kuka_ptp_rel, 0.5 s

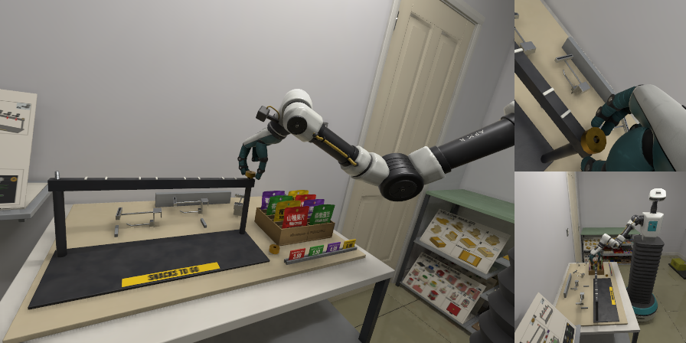R joints 33 32 82 1 -91 45, 520 -534 1063, -1 0 -100, 54 -84 -1, 34, tips 16 22 124, 24 72 125, 7 70 125, -10 41 61, -22 39 55. Torso joints 454. Base. Camera 696 105 1230, -28 -93 -24, -96 25 14

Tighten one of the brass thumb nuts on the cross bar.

PTP_REL {A1 -2.66, A2 14.87, A3 -2.18, A4 46.25, A5 12.64, A6 -51.35}
GRIP(33.3)
SET_index({index_x 0.6, index_y -1.5, index_z 0.6})
SET_ring({ring_x 0.0, ring_y -0.5, ring_z 1.9})
SET_little({little_x 0.6, little_y -0.3, little_z 2.2})
